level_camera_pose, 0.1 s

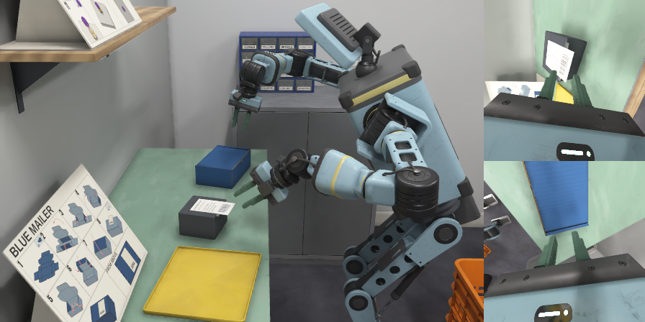R -12 581 1801, -23 97 7, -94 -24 23, 30. L -1 637 1300, -77 60 22, 57 80 -17, 30. Base. Camera 751, 0 37 93, 100 0 0
R497645700477597507406476523030 L500659575423560522557580483030 B500500500

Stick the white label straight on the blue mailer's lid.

L499664575415547525545588487030
